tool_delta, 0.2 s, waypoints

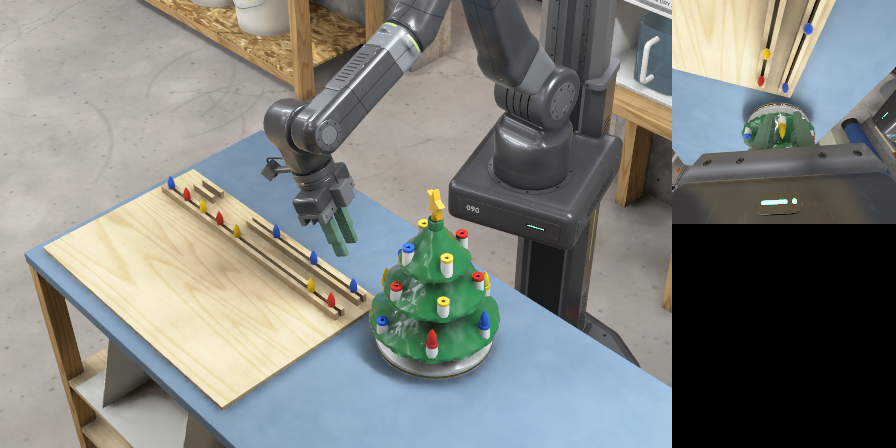R -37 1166 1399, 31 94 -15, 42 0 91, 26. Base. Camera 1298, -3 63 78, 100 4 0

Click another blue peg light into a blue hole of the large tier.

R522500523495500488500 B500500500
